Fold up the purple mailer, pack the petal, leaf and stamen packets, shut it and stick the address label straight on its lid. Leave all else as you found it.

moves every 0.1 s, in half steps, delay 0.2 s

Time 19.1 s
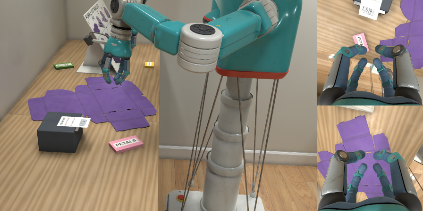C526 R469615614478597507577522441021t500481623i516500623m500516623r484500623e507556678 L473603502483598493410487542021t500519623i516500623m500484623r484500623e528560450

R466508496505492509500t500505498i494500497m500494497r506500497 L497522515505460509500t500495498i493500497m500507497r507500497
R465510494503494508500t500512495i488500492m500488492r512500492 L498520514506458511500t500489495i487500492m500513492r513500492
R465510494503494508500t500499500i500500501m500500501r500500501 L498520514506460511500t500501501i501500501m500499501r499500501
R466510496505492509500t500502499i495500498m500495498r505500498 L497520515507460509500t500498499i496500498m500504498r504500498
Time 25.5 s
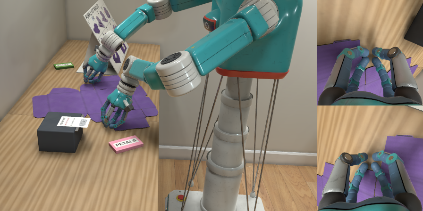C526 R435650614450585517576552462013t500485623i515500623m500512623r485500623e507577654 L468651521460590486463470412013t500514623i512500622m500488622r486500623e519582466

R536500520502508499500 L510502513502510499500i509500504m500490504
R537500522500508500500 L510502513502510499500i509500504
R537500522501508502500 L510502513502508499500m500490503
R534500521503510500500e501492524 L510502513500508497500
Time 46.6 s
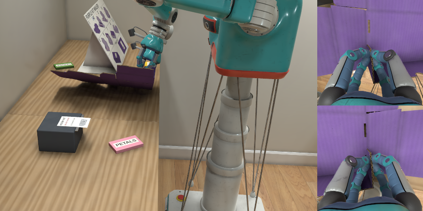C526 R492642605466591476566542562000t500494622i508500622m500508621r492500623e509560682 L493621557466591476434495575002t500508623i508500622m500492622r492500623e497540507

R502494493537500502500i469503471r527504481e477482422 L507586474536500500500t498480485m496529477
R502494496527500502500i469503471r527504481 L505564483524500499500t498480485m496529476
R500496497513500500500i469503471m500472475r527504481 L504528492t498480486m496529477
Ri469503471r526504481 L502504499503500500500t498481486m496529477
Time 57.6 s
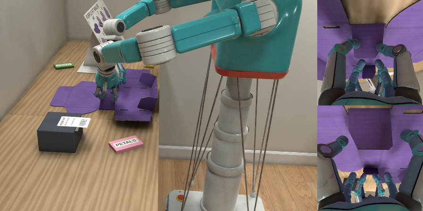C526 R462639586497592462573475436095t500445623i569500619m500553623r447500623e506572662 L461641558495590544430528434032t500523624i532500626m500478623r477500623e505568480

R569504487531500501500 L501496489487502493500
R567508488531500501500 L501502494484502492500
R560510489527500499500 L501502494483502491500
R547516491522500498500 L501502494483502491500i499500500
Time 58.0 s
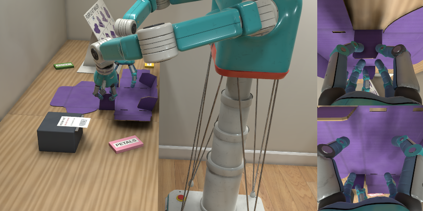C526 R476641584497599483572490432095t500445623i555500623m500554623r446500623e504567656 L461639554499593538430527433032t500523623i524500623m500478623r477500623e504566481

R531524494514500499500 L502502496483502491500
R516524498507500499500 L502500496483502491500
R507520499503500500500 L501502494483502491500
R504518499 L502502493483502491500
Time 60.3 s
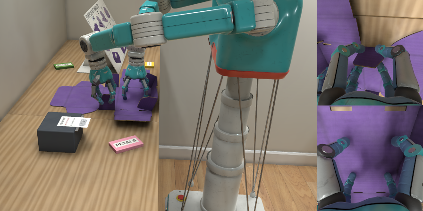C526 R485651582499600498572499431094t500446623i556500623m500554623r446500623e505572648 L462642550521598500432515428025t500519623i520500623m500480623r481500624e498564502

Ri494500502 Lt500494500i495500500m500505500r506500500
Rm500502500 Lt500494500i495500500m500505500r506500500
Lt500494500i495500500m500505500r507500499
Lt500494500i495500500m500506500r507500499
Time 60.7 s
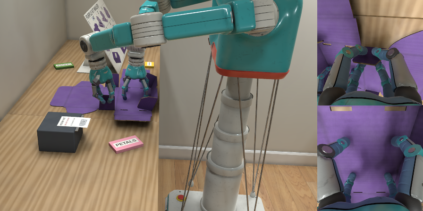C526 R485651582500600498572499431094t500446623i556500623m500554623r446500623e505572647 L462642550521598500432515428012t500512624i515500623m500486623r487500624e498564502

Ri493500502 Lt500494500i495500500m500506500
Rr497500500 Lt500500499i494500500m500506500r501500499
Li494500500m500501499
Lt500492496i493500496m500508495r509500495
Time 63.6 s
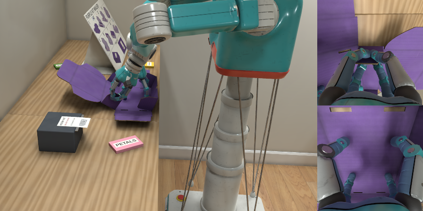C526 R485651582500600499572499431096t500445623i555500623m500555624r445500623e505572647 L471640550446584501442463428001t500506624i507500622m500492623r492500623e501561486

L526516495512504493500m499531475e526540459
Rm500498500 L525520493514506482500m499531475e528530455
Ri489500501 L528522491514506476500t499476483m499531475e525516460
L525526490514506469500t499476483m499530475e517498469
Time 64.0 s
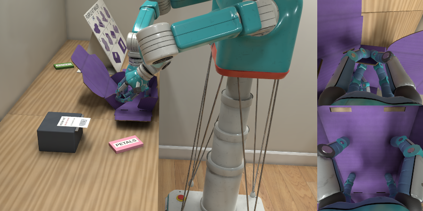C526 R485651582499600499572500431097t500445623i555500623m500555623r445500623e505572647 L475641550438578508443463426000t500506623i507500623m500492623r492500623e507570478

Rm500498500r499500500 L523528490512506463500t499477483i471501475m498530475e510486477
L520528490512504460500t499477483m498531474e506482482
Rm500497500 L517528489509502460500t499478484i470501474m498531474
L512524493492498471500t499479484m498531474r533501473
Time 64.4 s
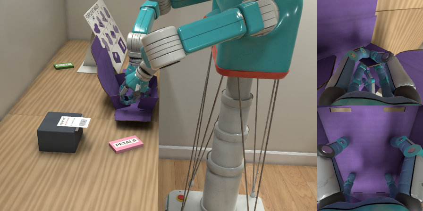C526 R485651582499600499572500431096t500445623i554500623m500555623r445500623e505572647 L479643549455587519434481427000t500505623i508500623m500492623r491500624e509566473

Rr500500501 L506518498475492484500t499479485m498531474
L506516501465490492500t499479485m498531474
Rm500497501r501500501 L506514501465492494500t499479485m498531474
L503512498478494494500t499478485m498530475
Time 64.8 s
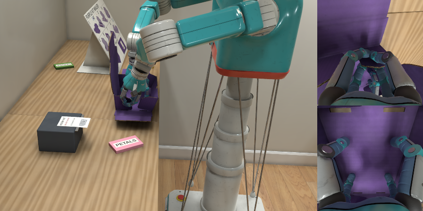C526 R485651582499600499573500431096t500445623i554500623m500555623r444500623e505572647 L480645549467594509433484428000t500505623i507500623m500493623r491500623e504564481

Lt499478484m498530475
Ri490500502r502500501 Lt499477484m498530475
Lt499477484m498530475
R500516500t500504500i489500501m500494500r504500500 Lt499477484m498530475
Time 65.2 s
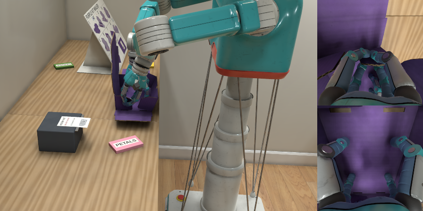C526 R485651582499600499573500431095t500445623i554500623m500554623r444500623e505572647 L480645550467594497435475428000t500506623i507500623m500493623r491500623e502564486

R500494500t500512500i486500500m500487500r512500500 Lt499477484m498530475
R500466500i487500500 Lt499477484m498530475
R498424497t500508500i488500500m500488500r512500500 Lt499478484m498530475
R500402503497502502500t500504500i488500500m500488500r512500500 Lt499478484m498530475
R499414534486514501500t500503500i488500500m500488500r512500500 Lt499478484m498530475
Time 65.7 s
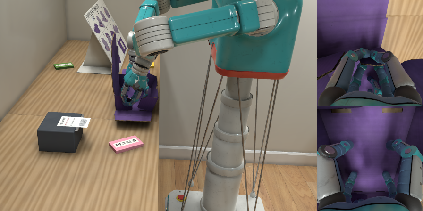C526 R485646582499600498572500431074t500456623i542500623m500544623r454500623e504567649 L480645550468595498435476428000t500506623i507500623m500493623r491500623e502564486

R502442570472528499500t500509500i488500500m500488500r512500500 Lt499478484m498530475
R503466597459540497500t500512500i495500500m500495500r511500500e531492666 Lt499478484m497530475
R503486604452546494500t500512500i496500500m500495500r506500500 Lt499478484m497530474
R504498596449552490500t500501500i497500500 Lt499478484m497530474
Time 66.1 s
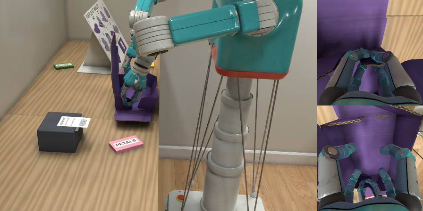C526 R485630592496599484562489422054t500463623i529500623m500530623r467500623e506560674 L480645550468595498434476429000t500506623i507500623m500493623r491500623e502564486

R507506581442558482500t500505498i488500496m500487496r511500496 Lt499478484m497530474
R508516552439560474500t500503500i499500500m500498500r502500500 Lt499478484m497530475
R509524524441556470500t500506499i494500498m500494498r507500498 Lt499478484m497530475r533501472
R507522509451546473500t500510497i489500496m500489496r512500496 Lt499478484m497530475
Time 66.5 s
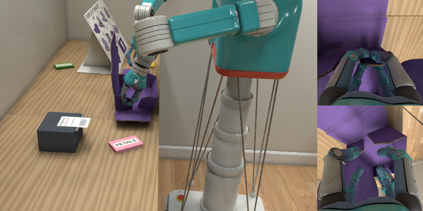C526 R486630611491585447524451416039t500471622i523500622m500523622r476500622e525569704 L480645550468595497435476428000t500506623i507500623m500493623r491500623e502564486

R505516506463532478500t500500501i504500501m500504501r497500501 Lt499478484m497530475
R502508503479516486500 Lt499478484i470501474m497530475
Rm500509503 Lt499478484i470501474m497530475r533501472
Lt499478484i470501474m497530475r533501472
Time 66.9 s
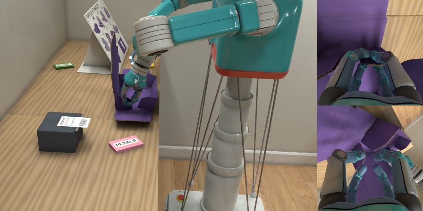C526 R488634613486565425490424436030t500477622i520500621m500520621r480500621e535579710 L480645550467595498435476428000t500506623i507500623m500493623r491500623e502564486

Lt499478484i470501474m497530475r533501472
Lt499478484i470501474m497530475r533501472
Lt499478485i470501474m497530475r533501472
R500498497 Lt499478485i470501474m497530475r533501472
R499498496 Lt499478485i470501474m497530475r533501472
Lt499478484i470501474m497530475r533501472
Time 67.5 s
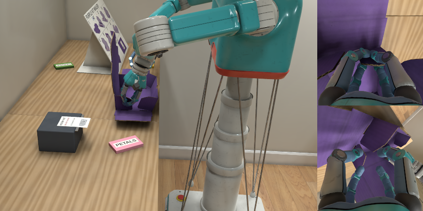C526 R487634613486564425488423437039t500474623i526500623m500526623r474500623e535579710 L480645550467595498435476428000t500506623i507500623m500493623r491500623e502564486

Lt498478484i470501474m497530475r533501472
Lt498478485i470501474m497530475r533501472
Lt498478485i470501474m497530475r533501472
Rt500485500i511500501m500510501r490500501 Lt498478485i470501474m497530475r533501472
Ri514500502m500511501r486500502 Lt498478485i470501474m497530475r533501472
Ri514500502m500511501r486500502 Lt498478485i470501474m497530475r533501472
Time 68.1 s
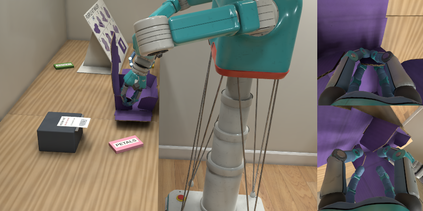C526 R487634613486564425488424437040t500473624i527500623m500526623r474500623e535579710 L480645550467595498435476428000t500506623i507500623m500493623r491500623e502564486

Ri514500501m500510500r486500501 Lt498478485i470501474m497530475r533501472
Ri514500500m500510499r486500500 Lt498478485i470501474m497530475r533501472
Ri514500499m500510499r486500499 Lt498478485i470501474m497530475r533501472
Ri514500499r486500499 Lt498478485i470501474m496530475r533501472
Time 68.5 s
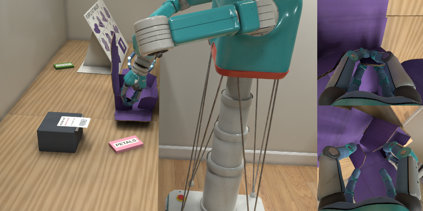C526 R487634613486564425488424437067t500459624i544500625m500539624r457500625e535579710 L480645550467595498435476428000t500506623i507500623m500493623r491500623e502564486

Ri514500498r486500498 Lt498478485i470501474m496530475r533501472
Ri514500497r486500497 Lt498478485i470501474m496530475r533501472
Ri514500496r486500496 Lt498478485i470501474m496530475r533501472
Ri511500497r486500496 Lt498478485i471501474m496530475r533501472
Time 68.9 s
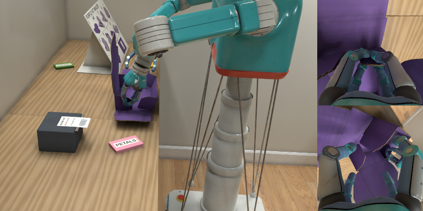C526 R487634613486564425488424437075t500459623i560500624m500547623r440500624e535579710 L480645550467595498435476428000t500506623i507500623m500493623r491500623e502564486

Ri508500498r489500496 Lt498478485i471501474m496530475r533501472
Ri506500498r492500497 Lt498478485i471501474m496530475
R505506493500502500500i505500499r493500498 Lt498478485i471501475m496530475r533501472
R514518482500506500500i505500499 Lt498478485i471501475m496530475r533501472
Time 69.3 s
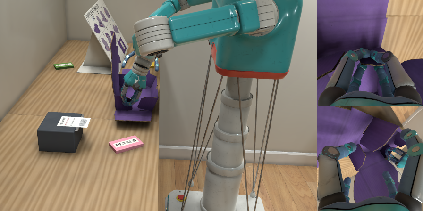C526 R487634613486564425488424437075t500459623i573500621m500548623r425500620e535579710 L480645550467595498435476428000t500506623i507500623m500493623r491500623e502564486

R517526469500506500500i504500499r495500499e488512484 Lt498478485i471501474m496530475r533501471
R508530461500504500500t500501499i505500498r495500498 Lt498478485i471501474m496530475r533501471
R496526462i505500498r494500497 Lt498479485i471501474m496530475r533501471
R483520472500498500500t500499500i505500498r494500497 Lt498479485i471501474m496530475r533501471
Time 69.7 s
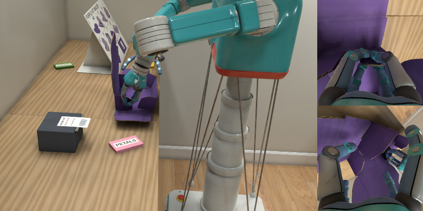C526 R490639608484564425487423437075t500459623i579500619m500548623r418500618e532582706 L480645550467595498435476428000t500506623i507500623m500493623r491500623e502564486

R472510481500496500500t500499500i504500498 Lt498479485i471501474m496530475r533501471
R465502487500496500500i503500498 Lt498479485i471501474m496530475r533501471
R467500490501492502500i502500499 Lt498479485i471501474m496530475r533501471
R478500492501486502500i499500501 Lt498479485i471501475m496530475r533501472
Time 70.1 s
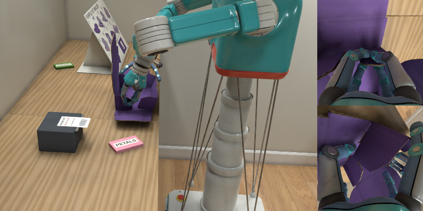C526 R486643603485564425487423437076t500458623i586500615m500548623r412500614e529585701 L480645550467595497435476428000t500506623i507500623m500493623r491500623e502564486

R489502493501482502500t500502501i495500504 Lt498479485i471501475m496530475r533501472
R495502497500482500500i495500504 Lt498479485i471501475m496530475r533501472
R498504497500482500500t500501500i495500504 Lt498479486i471501475m496530476r533501472
R498504497500482503500 Lt498479486i471501475m496530476r533501472
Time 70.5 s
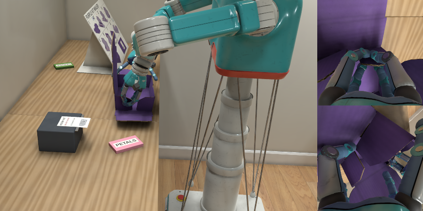C526 R482643601493565424494424436076t500458623i589500614m500548623r411500614e526587697 L480645549468595497435476428000t500506623i507500623m500493623r492500623e502564486

R499500496498486501500i496500503 Lt498479486i471501475m496530476r533501472
Rt500499500i496500503 Lt498479485i471501475m496530475r533501472
R502498499500498500500t500498500i496500503 Lt498479485i471501475m496530475r533501472
Ri496500503 Lt498479486i471501475m496530476r533501472
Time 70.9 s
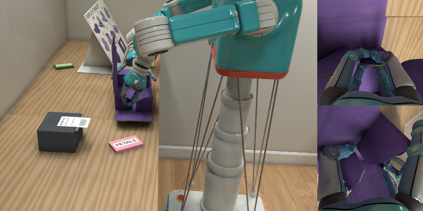C526 R482643601502564423502423436075t500459623i587500616m500548623r411500614e526589694 L480645549468595497435476428000t500506623i507500623m500493623r492500623e502564486

Ri496500503 Lt498479486i471501475m496530476r533501472
R499500498i495500503r511500506 Lt498479486i471501475m496530476r533501472
Lt498479486i471501475m496530476r533501472
Rr513500507 Lt498479486i471501475m496530476r533501472
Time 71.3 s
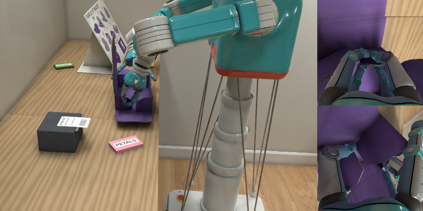C526 R482643601502564423502423436076t500458623i586500617m500548623r412500614e526589694 L480645549468595497435476428000t500506623i507500623m500493623r492500623e502564486

Rr514500506 Lt498479486i471501475m496530476r533501472
Rr514500506 Lt498479486i471501475m496530476r533501472
Rt500500501r514500506 Lt498479486i471501475m496530475r533501472
Rr514500505 Lt498479485i471501475m496530475r533501472
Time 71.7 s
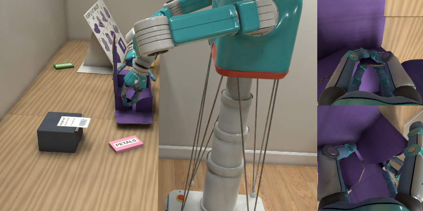C526 R482643601502564423502423436075t500459623i584500618m500548623r421500619e526588695 L481645549468595497435476428000t500506623i507500623m500493623r492500623e502564486

Rr514500505 Lt498479485i471501475m496530475r533501472
Lt498479486i471501475m496530475r533501472
Lt498479486i471501475m496530475r533501472
Lt498479486i471501475m496530475r533501472
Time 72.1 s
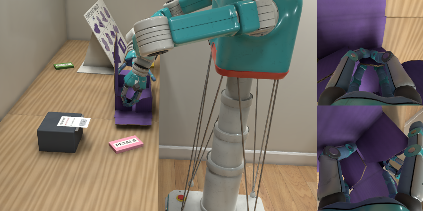C526 R481643601501564423502423436075t500459624i584500618m500548623r427500622e526588695 L480645549468595497435475428000t500506623i507500623m500493623r492500623e502564486

Lt498479486i471501475m496530475r533501472
Lt498479486i471501475m496530475r533501472
R502504496 Lt498479486i471501475m495530475r533501472
R501512494 Lt498479486i471501475m495530475r533501472
R502516493 Lt498479486i471501475m495530475r533501472
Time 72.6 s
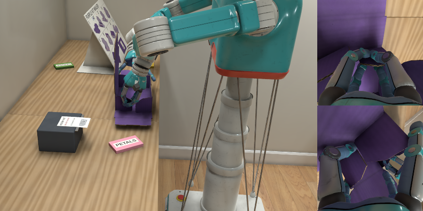C526 R481643601501564423502423436074t500460624i585500618m500548623r428500622e526589695 L480645549468595497435475428000t500506623i507500623m500493623r492500623e502564486

R503512495t500497499 Lt498479486i471501475m495530475r533501472
Rt500492499i494500503r507500502 Lt498479486i471501475m495530475r533501472
Rt500488499i494500504 Lt498479486i471501475m495530475r533501472
Rt500485499 Lt498479486i471501475m495530475r533501472
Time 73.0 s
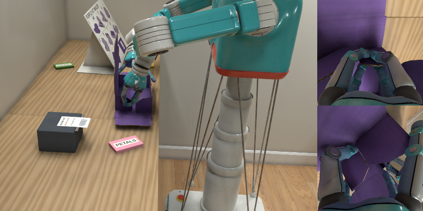C526 R481644601501564423502423436071t500463622i586500617m500548623r429500623e526589694 L480645549468595497435475428000t500506623i507500623m500493623r492500623e502564486

Rt500483500 Lt498479486i471501475m495530475r533501472
Rt500481501 Lt498479486i471501475m495530475r533501472
Lt498479486i471501475m495530475r533501472
Lt498479486i471501475m495530475r533501472
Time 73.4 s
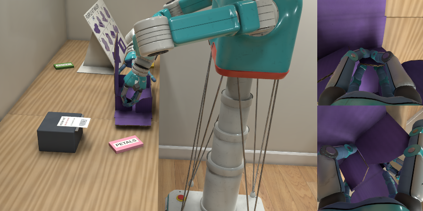C526 R481644600502564423502423436074t500460621i587500616m500548623r429500622e526589694 L480645549468595497435475428000t500506623i507500623m500493623r492500623e502564486

Rt500499502 Lt498479486i471501475m495530475r533501472
Rt500499503 Lt498485491i478501484m498522484r525501482
Rt500499504 L502506496500500497500t500495498i493500496m499507496r508500496e498494501
Rt500496503i494500504r507500502 L502506496502500496500t500501500i501500500m500499500r499500500e500496497
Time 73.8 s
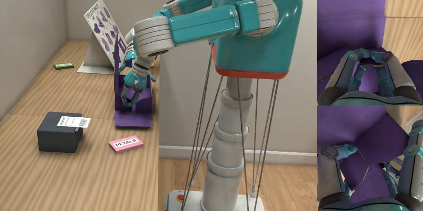C526 R481644601502564423502423436072t500462623i587500616m500548623r429500622e526589694 L481645549468595497435475428000t500506623i507500623m500493623r492500623e502564486

Rt500491502 L500504497503500498500t500502500i502500500m500498500r498500500
Rt500486500r507500502 L500502497504500499500t500503500i503500500m500497500r497500500
L502500496506502498500t500505499i504500499m500496499r496500499
L500498497506502498500t500515499i514500499m500487499r487500499
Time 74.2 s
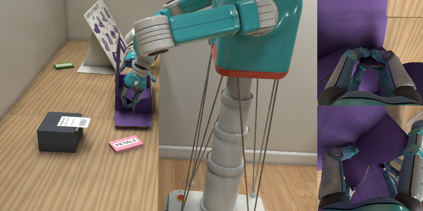C526 R481644601502564424502424436070t500464624i586500617m500548623r431500623e526589694 L481646549468595500435478428005t500509624i510500623m500490623r489500623e503564484

L500496497504500499500t500521499i524500499m500479500r476500499
L500496497506500501500t500521500i527500500m500474500r473500500
L502496499506500501500t500525500i527500501m500473501r473500501
L502496499506500501500t500526500i526500501m500473500r475500501
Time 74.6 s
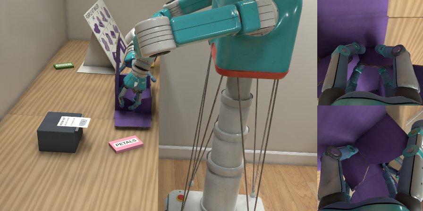C526 R481644600502564423502423436071t500463624i586500617m500548623r431500623e526589694 L481646549469595504434481427043t500529623i530500622m500472623r470500623e504564482

L500496500506502501500i517500500m500482500r484500500
L499496498506502501500
Rt500495500 L500494497506500501500r496500499
Rt500492499 L500494497504500499500r496500500
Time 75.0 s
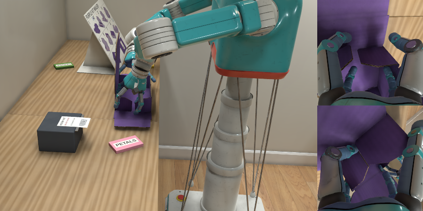C526 R481644600502564423502423436071t500463624i586500617m500548623r430500623e526589694 L481645549469595508433484427092t500554623i553500623m500448624r448500623e505564479

Rt500488498 L500496500504500499500m500499500r496500500
Rt500486498 L500496500506500501500
Rt500483498 L500496497506502501500
Rt500481500 L500496497506502501500r498500499
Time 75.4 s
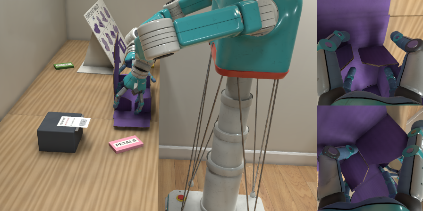C526 R481645600502564423502423436073t500461621i586500617m500548623r430500622e526589694 L481644549469594512433487427095t500555623i554500623m500446623r446500623e506564477

L502496499506500501500
L502496499506500501500
L502496499507500499500
Lr501500500
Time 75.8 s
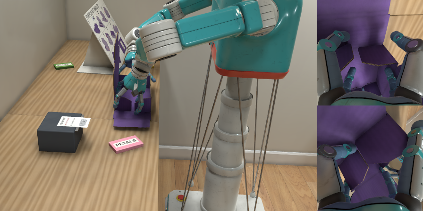C526 R481644600502564423502423436075t500459620i586500617m500548623r430500622e526589694 L481644548468594516433490427095t500555623i554500623m500446623r445500623e507564475

L499496498504500499500
L499496498506502501500
L500496497506502501500
L502496499506500501500
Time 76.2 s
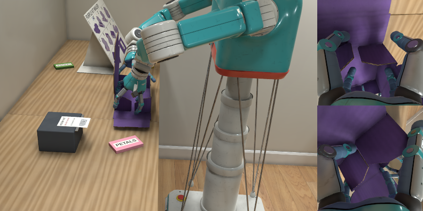C526 R481644600502564423502423436075t500459620i586500617m500548623r430500622e526589694 L481644548469593520432493427095t500555623i554500623m500446623r446500623e508564473

L502496499506500501500
L502496499506500501500
L502496499506502501500
L502492499504502499500
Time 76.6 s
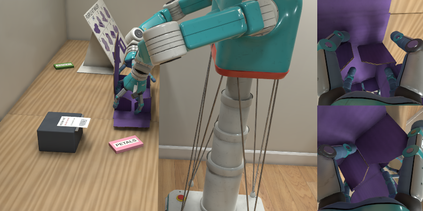C526 R481644600502564423502423436075t500459620i586500617m500548623r430500622e526589694 L481643548468592524432496427095t500555623i554500623m500446623r446500623e510564471

L499480498
L500466500e499476496
L500456500e498466497
L500452500e499466496
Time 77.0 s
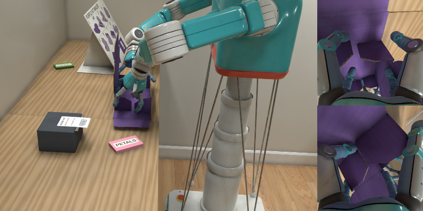C526 R481644600502564423502423436075t500459620i586500617m500548623r430500622e526589694 L481639548469591526431497427095t500555623i554500623m500446623r446500623e510561469

L500456500e503472490
L502464496498500497500e500474497
L509474483483498485500e490462513
L520484467468498472500
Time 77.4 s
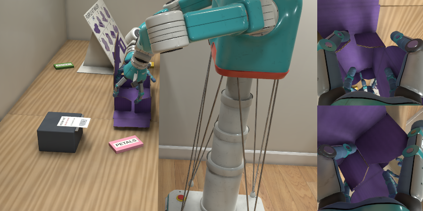C526 R481644600502564423502423436075t500459620i586500617m500548623r430500622e526589694 L481630547470592525431497427095t500555623i554500623m500446623r446500623e510555468

L526490449454498460500
L531498435450498456500
L521512443467498470500
L509524457
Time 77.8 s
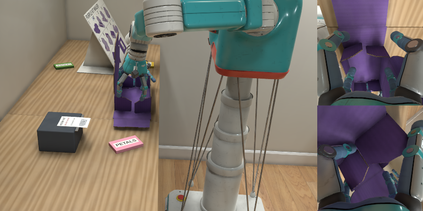C526 R481644600502564423502423436075t500459620i586500617m500548623r430500622e526589694 L487629536495600495431493428095t500555623i554500623m500446623r446500623e506547475

L504518476
L502506493500500500500
hold
hold
